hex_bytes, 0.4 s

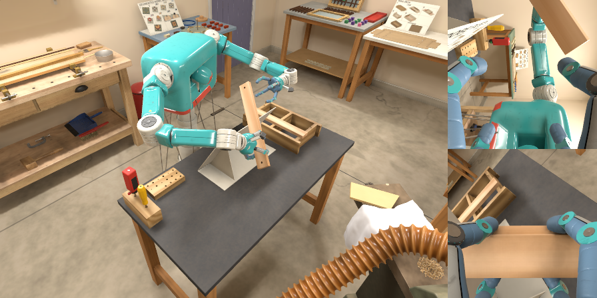R 147 737 881, 63 58 52, -41 81 -41, 65, tips 0 -40 122, 40 0 122, 0 39 122, -40 0 123. L 198 685 1243, -75 5 -66, 44 -71 -55, 92, tips 0 53 123, 53 0 124, 0 -53 123, -53 0 124. Base. Camera 1033, 0 65 76, 100 -1 0

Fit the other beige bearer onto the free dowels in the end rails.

5823D7AF9BC48E73939968008008008008008008008008008008008007F58129097A479F7E544D800800800800800800800800800800800800800800800
